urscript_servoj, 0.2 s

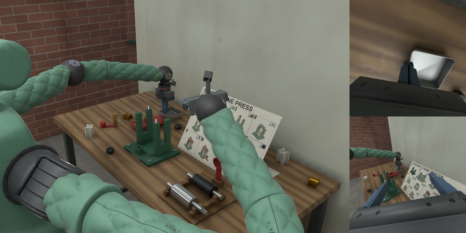R joints 42 91 -24 140 -105 27 16, 609 -308 373, 77 60 -22, 63 -74 22, 110. L joints 96 17 -117 43 -68 77 10, 1074 220 25, 0 0 -100, -20 -98 0, 2. Torso joints 570. Base. Camera -270 -845 784, 73 54 -42, 60 -80 0
servoj([0.7360, 1.5866, -0.4168, 2.4389, -1.8354, 0.4666, 0.2846]) # right
rq_move(0) # right
servoj([1.6714, 0.3031, -2.0341, 0.7485, -1.1865, 1.3437, 0.1805]) # left
rq_move(250) # left
set_torso([0.570])
set_base([0.000, 0.000, 0.0000])

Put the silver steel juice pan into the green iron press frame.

servoj([0.7359, 1.5878, -0.4169, 2.4393, -1.8355, 0.4657, 0.2851]) # right
servoj([1.6874, 0.3073, -2.0289, 0.7556, -1.1844, 1.3594, 0.1832]) # left
rq_move(255) # left
set_base([0.000, 0.000, 0.0004])
